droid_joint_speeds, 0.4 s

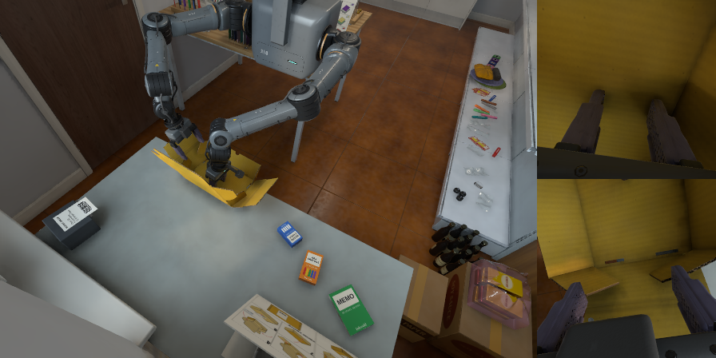R joints 92 31 -103 81 -69 21 57, 537 -136 868, -13 32 -94, 99 -6 -16, 92. L joints 86 4 -109 58 -64 12 53, 579 14 787, -1 -15 -99, 100 -5 0, 46. Torso joints 347. Base. Camera 1094 488 1705, -55 -27 -79, -50 86 6

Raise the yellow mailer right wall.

[-0.04, 0.15, 0.06, 0.36, 0.18, -0.38, 0.15, 0.02, 0.01, 0.01, 0.01, 0.02, -0.01, 0.00, 0.01, 0.51, 0.000, 0.000, 0.000, 0.000]
